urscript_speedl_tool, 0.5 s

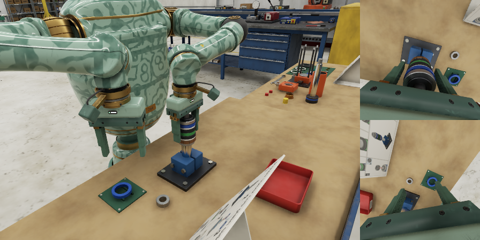R -139 309 462, 1 100 0, -100 1 6, 75. L 4 365 634, 0 100 1, -63 1 -77, 75. Base. Camera 510, -2 46 89, 100 4 0

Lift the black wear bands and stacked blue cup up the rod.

speedl(in_tool([0.000, 0.001, -0.001, 0.01, 0.01, 0.01]), a=5) # right
rq_move(81) # right
speedl(in_tool([0.001, 0.000, -0.001, 0.00, 0.02, 0.00]), a=5) # left
rq_move(174) # left
set_base([0.000, 0.000, 0.000])
